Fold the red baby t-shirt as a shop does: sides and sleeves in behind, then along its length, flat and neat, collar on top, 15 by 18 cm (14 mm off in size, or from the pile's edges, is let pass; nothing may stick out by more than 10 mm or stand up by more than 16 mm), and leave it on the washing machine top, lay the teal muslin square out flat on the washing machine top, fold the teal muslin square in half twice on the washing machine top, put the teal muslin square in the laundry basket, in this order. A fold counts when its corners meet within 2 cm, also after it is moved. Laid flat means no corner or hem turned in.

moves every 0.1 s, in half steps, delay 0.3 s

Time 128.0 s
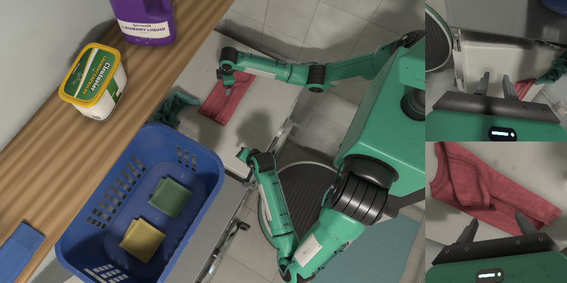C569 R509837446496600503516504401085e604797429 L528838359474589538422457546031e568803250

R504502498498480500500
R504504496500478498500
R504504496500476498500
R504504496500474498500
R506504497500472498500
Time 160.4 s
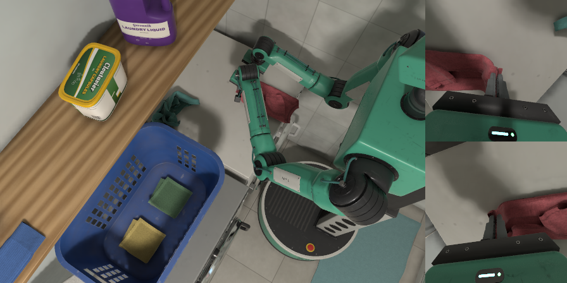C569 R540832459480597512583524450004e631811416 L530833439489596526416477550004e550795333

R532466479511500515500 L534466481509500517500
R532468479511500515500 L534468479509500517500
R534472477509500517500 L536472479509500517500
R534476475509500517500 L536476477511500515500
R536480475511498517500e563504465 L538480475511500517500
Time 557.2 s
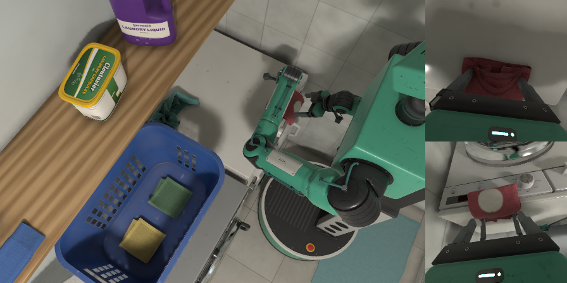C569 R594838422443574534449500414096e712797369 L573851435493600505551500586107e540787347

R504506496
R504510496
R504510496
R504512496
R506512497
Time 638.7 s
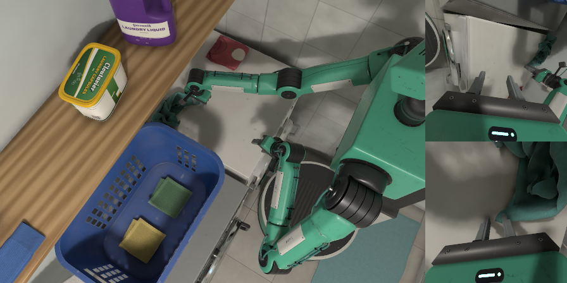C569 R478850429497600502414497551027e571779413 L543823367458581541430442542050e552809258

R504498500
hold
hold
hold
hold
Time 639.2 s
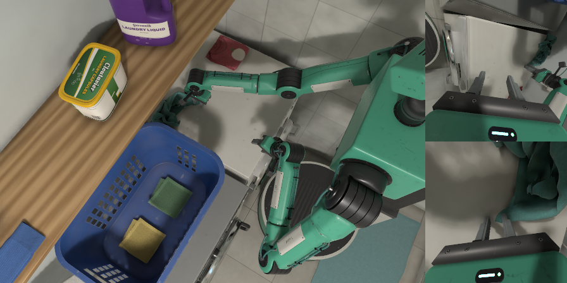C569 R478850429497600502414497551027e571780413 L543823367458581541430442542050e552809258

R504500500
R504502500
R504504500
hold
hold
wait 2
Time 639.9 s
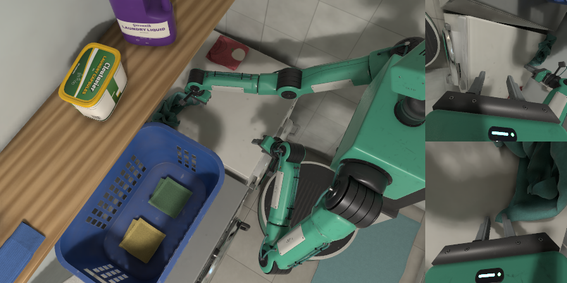C569 R478850429497600502414496551027e571779413 L543823367458581541430442542050e552809258

hold
hold
R504504500500500500495
R504502500
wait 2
R506502499498500500496
hold
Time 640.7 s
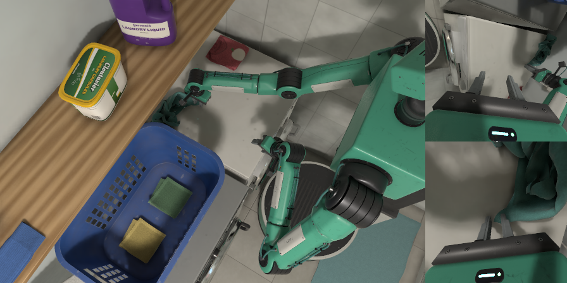C569 R478850429497600502414496551022e571780413 L543823367458581541430442542050e552809258

R506500500500500500495
hold
R506502500
hold
R506502499498500498496
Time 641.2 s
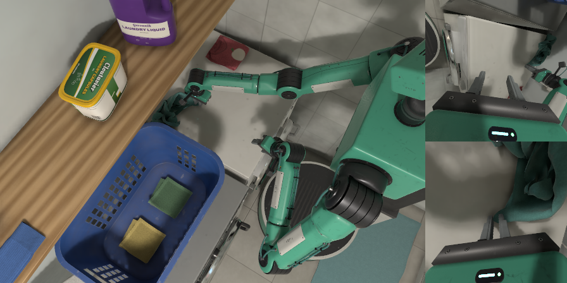C569 R478850429496600502414496551013e571780413 L543823367458581541430442542050e552809258

hold
hold
R506502500500500500500
R506502500500500500495
hold
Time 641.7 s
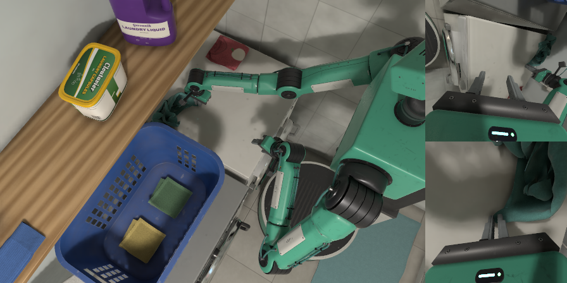C569 R478850429497600502414496551009e571779413 L543823367458581541430442542050e552809258

hold
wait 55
R504494500
R506492499
R506488499
R506484499
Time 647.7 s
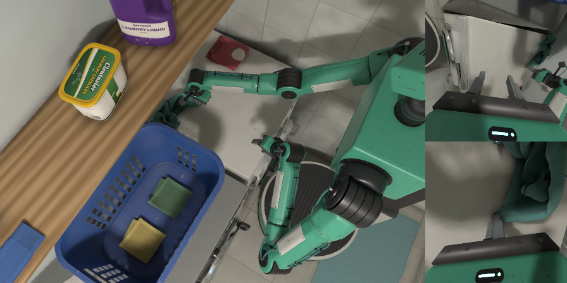C569 R478850429497600502414496551000e571780413 L543823367458581541430442542050e552809258

R504482500
R504484500
hold
hold
hold
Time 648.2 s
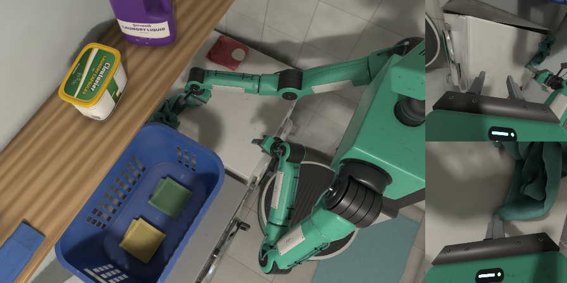C569 R479847428497600502414497551000e572781413 L543823367458581541430442542050e552809258

R502498502500500500514
R500498504500500500527
R498498504
R500498504
R502498502
hold
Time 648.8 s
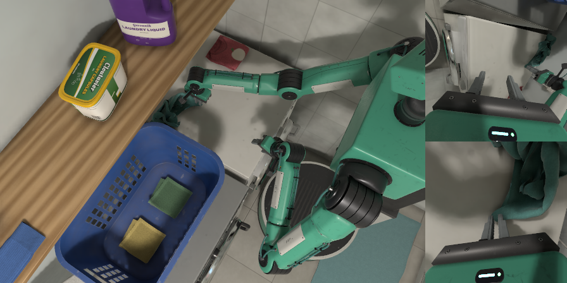C569 R478847429497600502414497551027e571780413 L543823367458581541430442542050e552809258

hold
R504498500
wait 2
R504500500
R504502500
R504504500
R502506500
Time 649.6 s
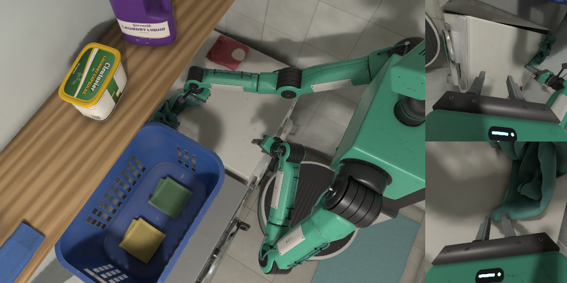C569 R477847429497600502414497551027e571779413 L543823367458581541430442542050e552809258

R502508500
R504508502500502502500
R504510502
R504510500
R504498500
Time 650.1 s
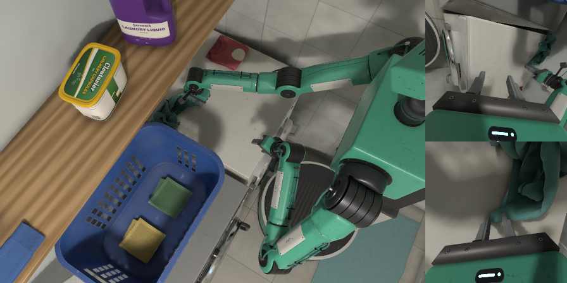C569 R477849429497600502414497551027e570779414 L543823367458581541430442542050e552809258

hold
hold
hold
hold
hold
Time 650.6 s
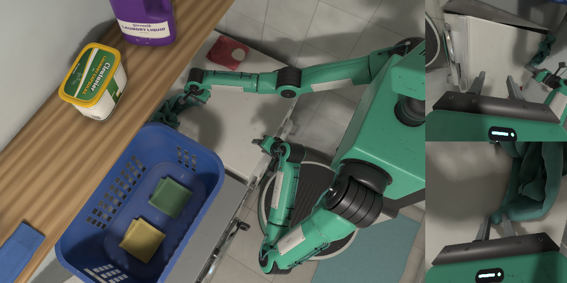C569 R477850430496600502415496552027e570778414 L543823367458581541430442542050e552809258

hold
hold
R504500500
R504502500
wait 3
R504504500
hold
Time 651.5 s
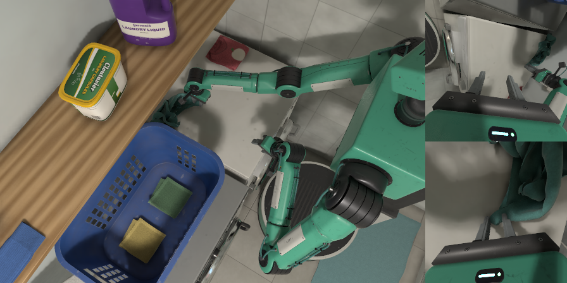C569 R477850430496600502414496552027e570778414 L543823367458581541430442542050e552809258

hold
R506502499500500500496
hold
R506502500500500500497
hold
R506502500500500500497
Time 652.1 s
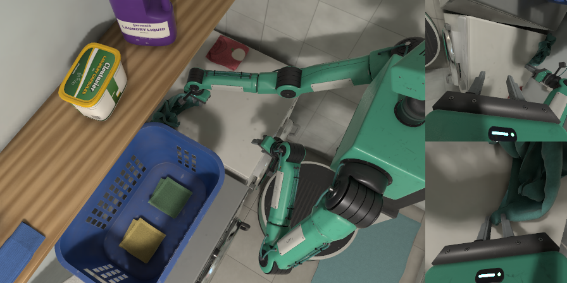C569 R477850429496600502415496552023e570779414 L543823367458581541430442542050e552809258

hold
R506502500500500498496
hold
R504500498500500500496
hold
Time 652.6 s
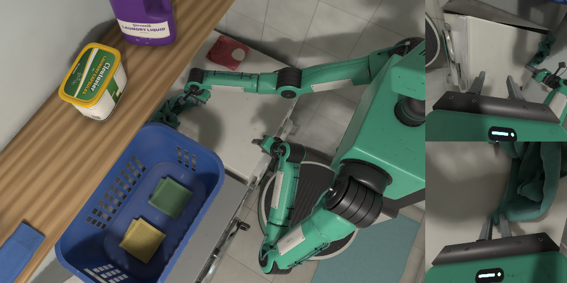C569 R477850430496600502415495552013e570779414 L543823367458581541430442542050e552809258

R506502500500500500495
R506502500498498500495
R506502500
R506500500500500498500
hold
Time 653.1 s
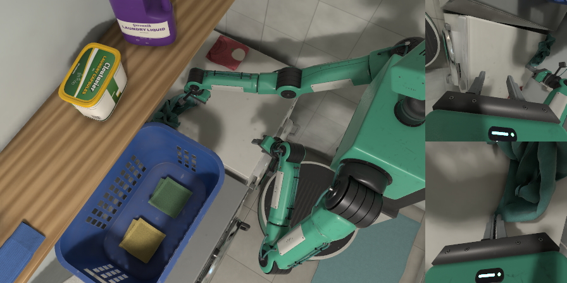C569 R477850430496600502414495551004e570779414 L543823367458581541430442542050e552809258

R504502498500500500490
hold
R506504499
R506502499
hold
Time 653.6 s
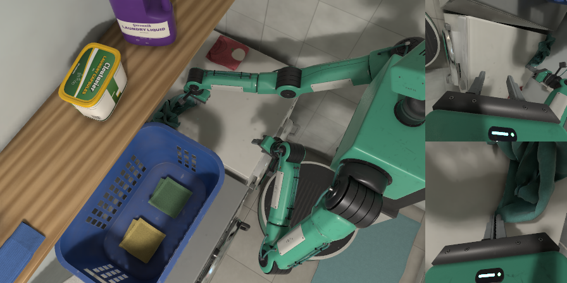C569 R477850430496600503414495551003e570778414 L543823367458581541430442542050e552809258

R506502500
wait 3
R508488501502500502500
R514478499503500506500
R518470500503500508500
R518466500505500508500
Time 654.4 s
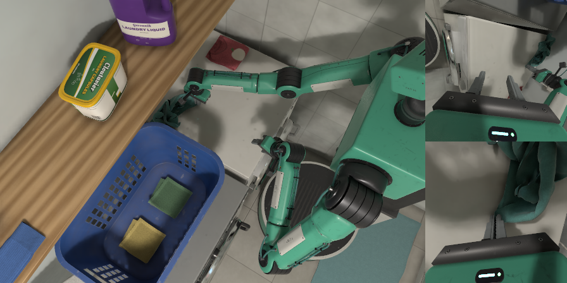C569 R477849430496600502414495551003e571780413 L543823367458581541430442542050e552809258

R518462500507500511500
R520462500507500511500
R522460500507500511500
R522456500507500513500
R526456500507500513500
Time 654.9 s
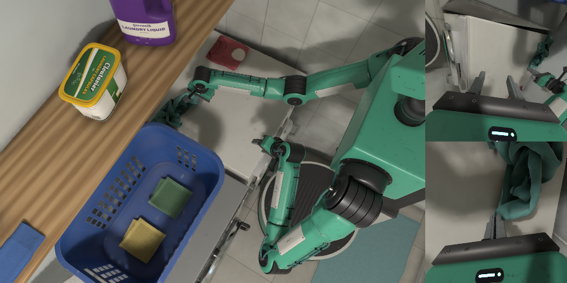C569 R482840429487599508415485551003e581793411 L543823367458581541430442542050e552809258

R528456500509500515500
R530454499511500517500
R534454499511500517500
R538452499511500517500e544530500
R538452499511500517500e544528502
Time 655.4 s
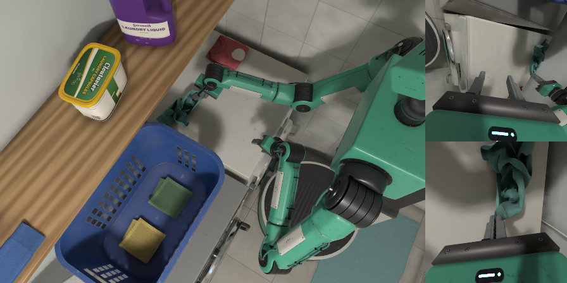C569 R488830429476596514418472549003e592802408 L543823367458581541430442542050e552809258

R538452499513500517500e542528499
R540450501512500519500e542526499
R540448499510500519500e542524499
R538446499510500519500e540520501
R536446501512500519500
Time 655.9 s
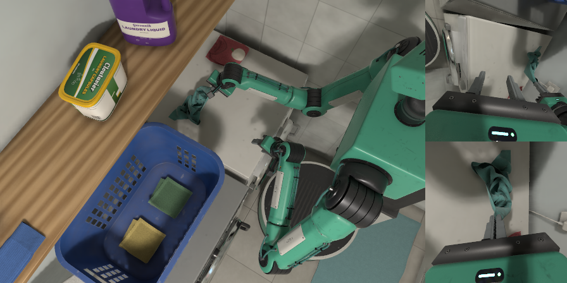C569 R497818429461589523424454546003e604810407 L543823367458581541430442542050e552809258

R534444501512500519500
R534442501511500517500
R532438501509500515500
R532438501509500515500e515504509
R530438500509500515500e513504513
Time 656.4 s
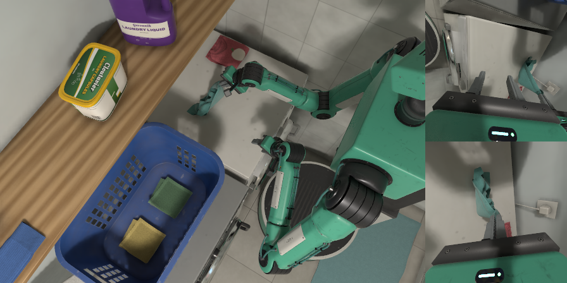C569 R507803429446578532433437540003e613815408 L543823367458581541430442542050e552809258

R530438500509500515500e511504511
R530436500509502515500e507502509
R528436500511502515500
R526434500511500515500
R522436502509500515500
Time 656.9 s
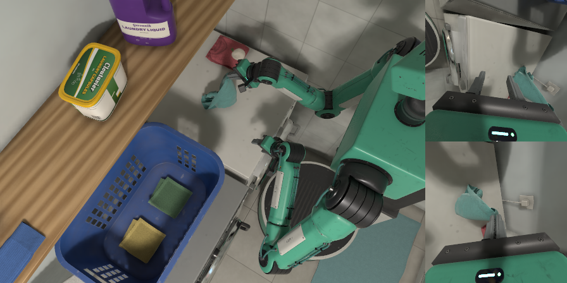C569 R515787429436567537442426535003e617816410 L543823367458581541430442542050e552809258

R520436502509500515500e493496513
R518438501509500515500e489494515
R516438503509500515500e485492515
R512438503507500513500e479490510
R510438501505500510500e473486510
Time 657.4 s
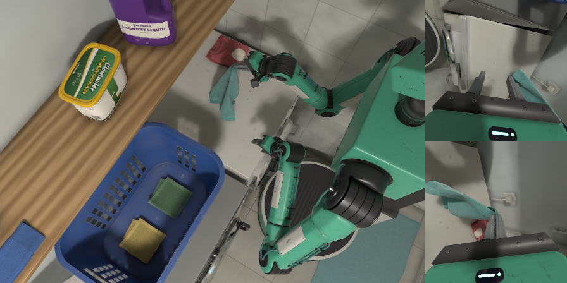C569 R521771429428555543453416529003e616815412 L543823367458581541430442542050e552809258

R510440501505500508500e471484510
R510442503505500508500e469484509
R508444503505500508500e469484509
R508446503505500508500e469482511
R508446501505500508500e471482510
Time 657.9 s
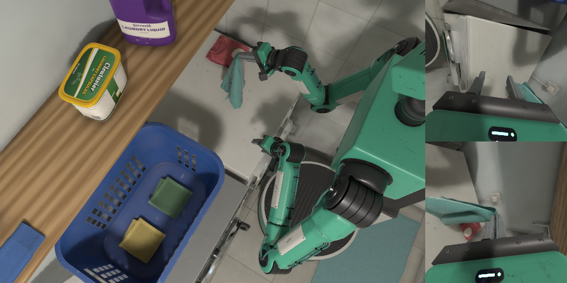C569 R523755430424546546461411524003e609811415 L543823367458581541430442542050e552809258

R508448501505500508500e471482510
R506452500503500508500e471482508
R506454502503500506500e471482508
R504456502503500506500e473480508
R504460502503502506500e477482508
